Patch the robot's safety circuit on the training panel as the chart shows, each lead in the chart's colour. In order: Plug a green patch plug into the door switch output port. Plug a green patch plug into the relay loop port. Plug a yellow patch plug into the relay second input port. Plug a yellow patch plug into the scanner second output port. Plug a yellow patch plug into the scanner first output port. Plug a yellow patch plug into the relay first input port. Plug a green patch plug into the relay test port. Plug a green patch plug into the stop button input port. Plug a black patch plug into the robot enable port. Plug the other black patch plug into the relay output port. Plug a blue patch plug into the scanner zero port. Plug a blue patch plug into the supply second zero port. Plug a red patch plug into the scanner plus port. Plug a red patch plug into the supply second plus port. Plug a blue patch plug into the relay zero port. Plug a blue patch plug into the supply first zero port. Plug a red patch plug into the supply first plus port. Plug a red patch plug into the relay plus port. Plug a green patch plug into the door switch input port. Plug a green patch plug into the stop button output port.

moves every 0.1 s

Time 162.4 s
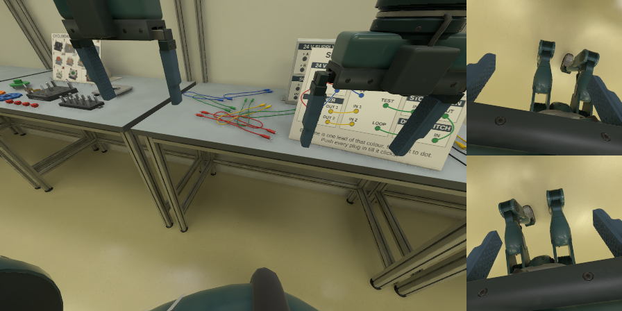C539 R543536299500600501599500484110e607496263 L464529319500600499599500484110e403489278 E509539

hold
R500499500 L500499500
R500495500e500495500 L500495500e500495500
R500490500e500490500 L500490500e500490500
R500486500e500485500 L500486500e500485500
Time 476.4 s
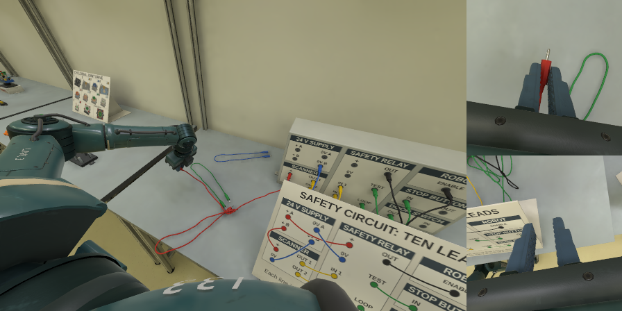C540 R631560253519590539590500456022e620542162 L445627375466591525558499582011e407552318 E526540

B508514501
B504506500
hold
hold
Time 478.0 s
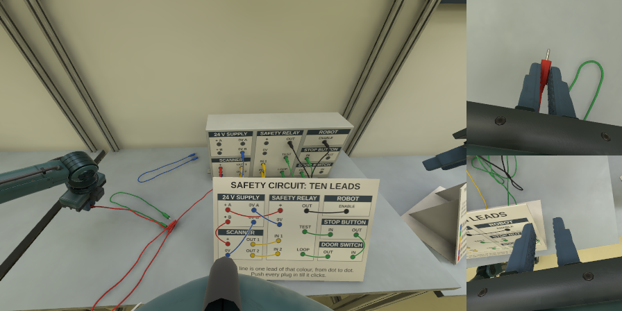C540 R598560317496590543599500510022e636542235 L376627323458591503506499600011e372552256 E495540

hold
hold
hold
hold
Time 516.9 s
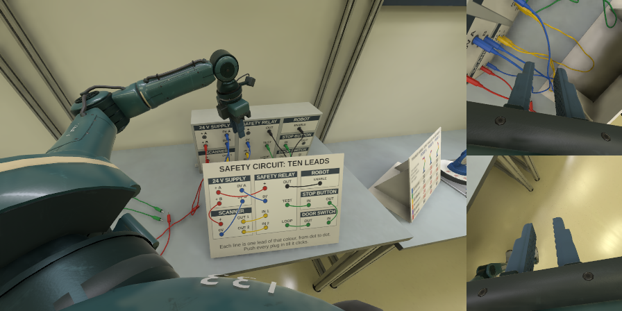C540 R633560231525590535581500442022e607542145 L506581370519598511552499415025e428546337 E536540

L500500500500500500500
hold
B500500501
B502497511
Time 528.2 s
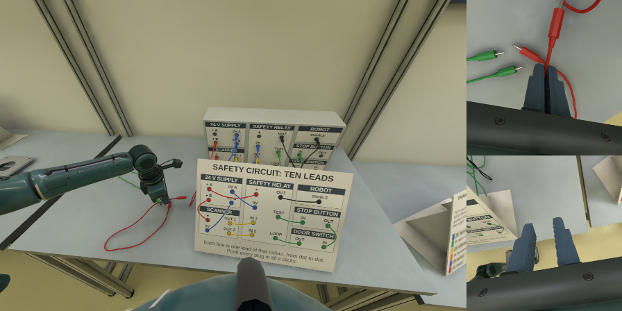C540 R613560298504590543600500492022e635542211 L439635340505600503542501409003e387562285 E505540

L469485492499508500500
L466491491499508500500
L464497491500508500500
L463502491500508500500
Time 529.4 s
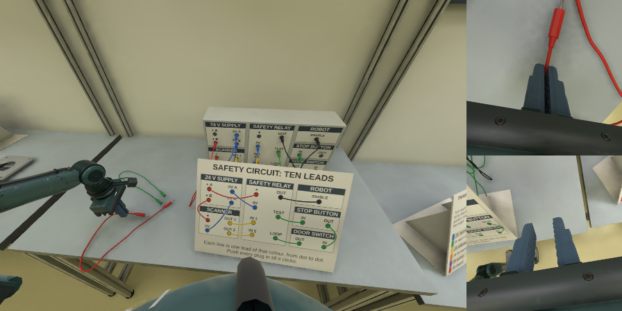C540 R613560298504590543600500492022e635542211 L403644332505600500510500400003e375558268 E505540

L500509500
L501505500
L500502500
L500501500
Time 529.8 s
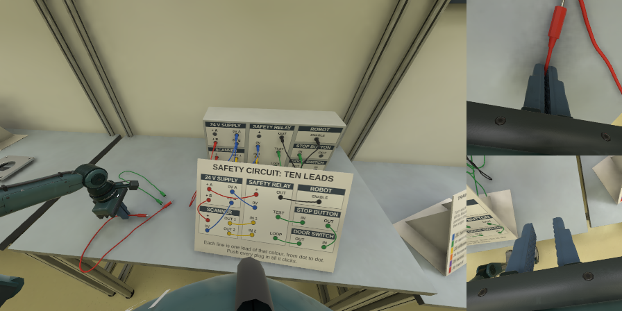C540 R613560298504590543600500492022e635542211 L403647332505600501510500400003e376559269 E505540

hold
hold
L500500500500500500519
hold
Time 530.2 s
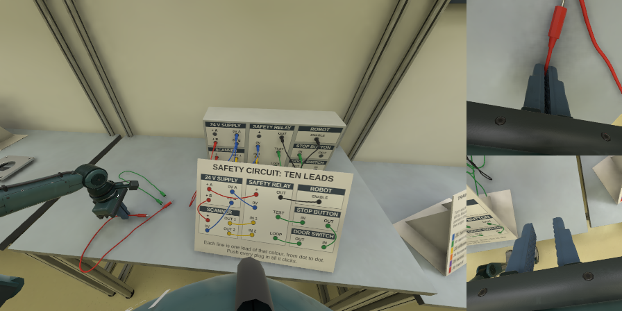C540 R613560298504590543600500492022e635542211 L403647332505600501510500400005e376559269 E505540

hold
hold
hold
hold
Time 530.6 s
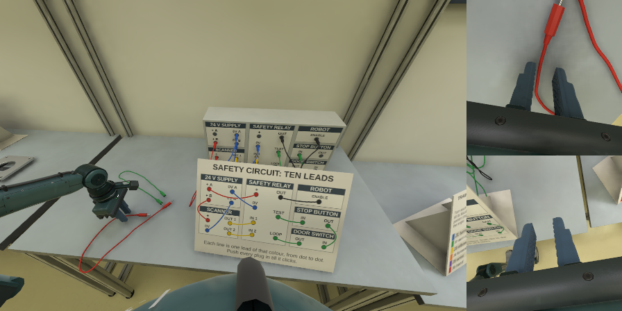C540 R613560298504590543600500492022e635542211 L403647332505600501510500400022e376559269 E505540

L500495500
L500489500e498492499
L500479500500501499500
L501471500500501497503
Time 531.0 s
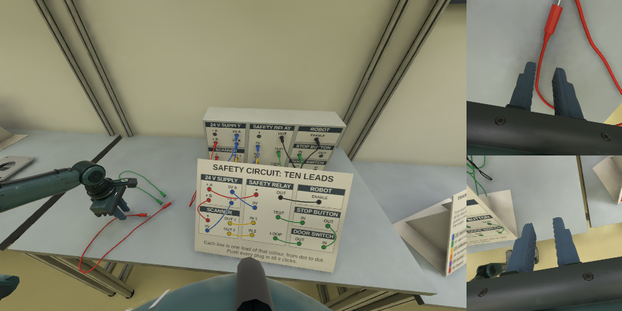C540 R613560298504590543600500492022e635542211 L403642332506600501509500400022e375556268 E505540

L505468502501502491500
L511470505501504485500
L516478507501506479500
L519486509500506476500
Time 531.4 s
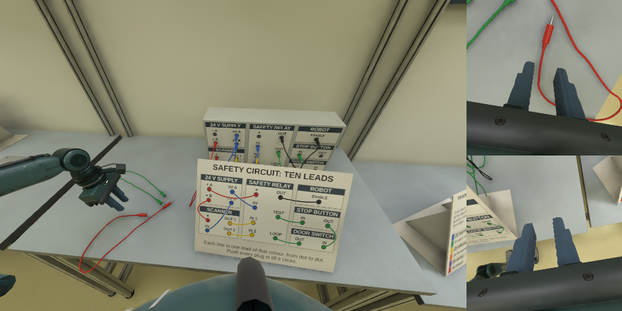C540 R613560298504590543600500492022e635542211 L407630334526597501504500400025e373553265 E505540

L516497508500505479500
L513505506501504484500
L507509503501502491500
L502510500
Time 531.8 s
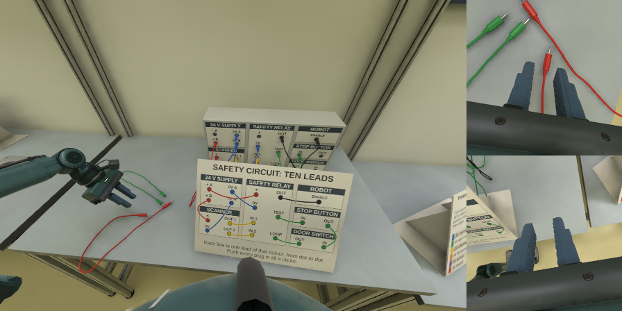C540 R613560298504590543600500492022e635542211 L412631336548588500498501400025e374556267 E505540

L500507500
L500503500
hold
hold
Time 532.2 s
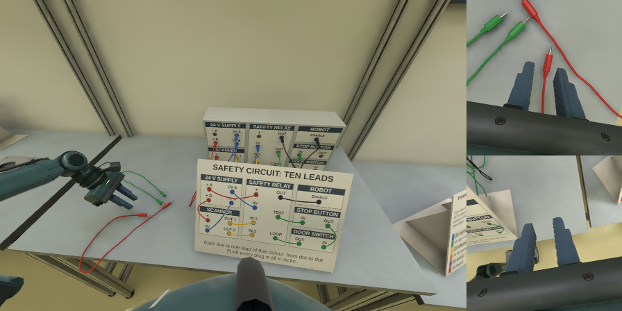C540 R613560298504590543600500492022e635542211 L413633336548588500499501400025e375557267 E505540

L502506499499500500497
L504513498
L506522496
L508528495
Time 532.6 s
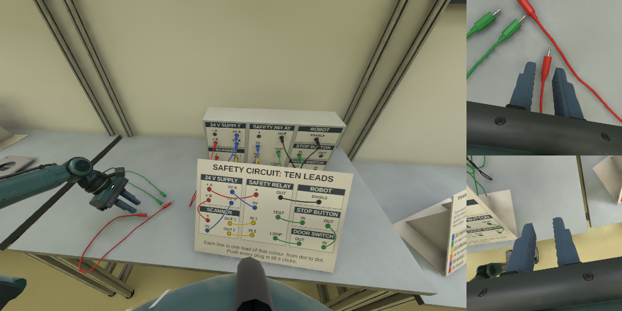C540 R613560298504590543600500492022e635542211 L415639335548587499498500400022e375559268 E505540

L507526496
L505521497500500501500
L503514499
L502510499
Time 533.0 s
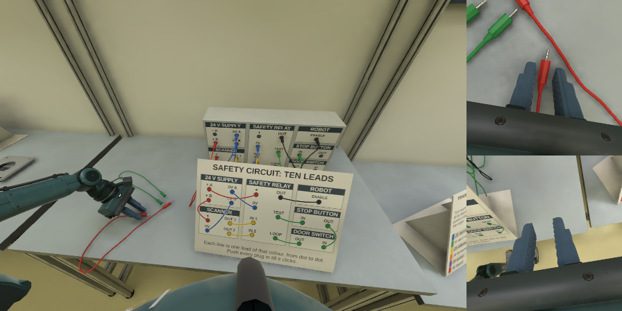C540 R613560298504590543600500492022e635542211 L417647334548588499498499400022e377563270 E505540

L501505500
hold
L500501500500500500478
Le500497502
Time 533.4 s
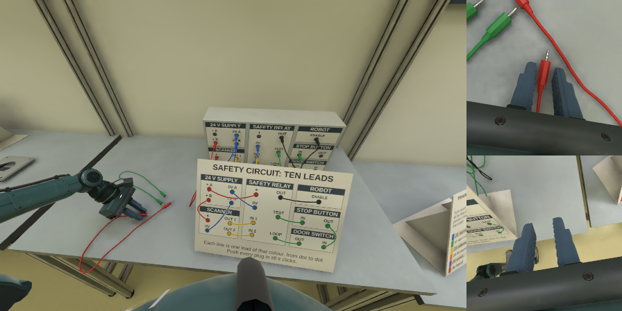C540 R613560298504590543600500492022e635542211 L417648334548588498498499400016e377564270 E505540

hold
hold
hold
hold
L500497500
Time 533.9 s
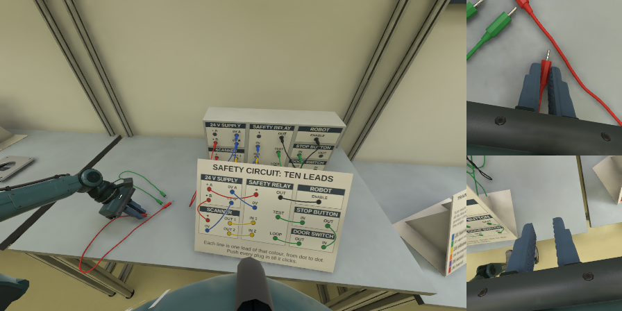C540 R613560298504590543600500492022e635542211 L417648334548588499498499400011e377563271 E505540

L501491501
L503480504500499499500
L506470508500497499500
L511462517500494499500
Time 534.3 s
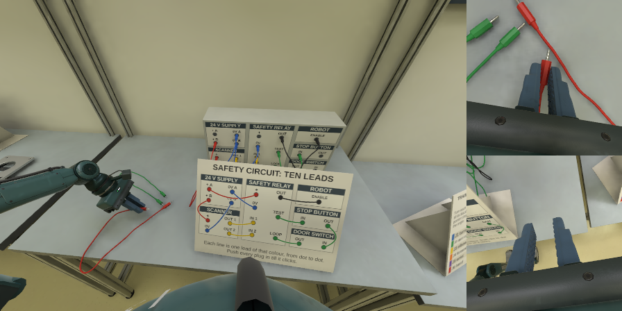C540 R613560298504590543600500492022e635542211 L418639336548588501502500400011e376560270 E505540

L518458526500492498500
L524456534500490497500
L528455540500488496500
L529454543501487496500e512493524
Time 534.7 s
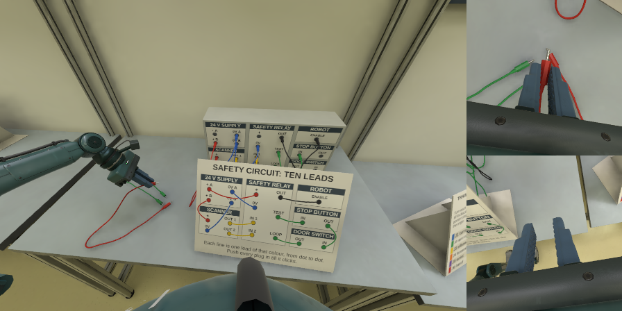C540 R613560298504590543600500492022e635542211 L429619352552585509518499402011e379558275 E505540

L529454543501486496500
L528454543501486497500
L528455542501487497500
L528455542502486497500
